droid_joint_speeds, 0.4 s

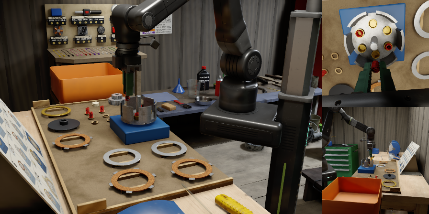R joints -67 32 85 0 63 16, 310 419 1040, 0 0 -100, -78 63 0, 14. Torso joints 500. Base. Camera -251 1359 1357, 41 -86 -32, -90 -43 2

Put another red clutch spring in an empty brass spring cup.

[0.00, 0.07, 0.06, 0.00, -0.12, 0.00, 0.89, 0.000, 0.000, 0.000, 0.000]
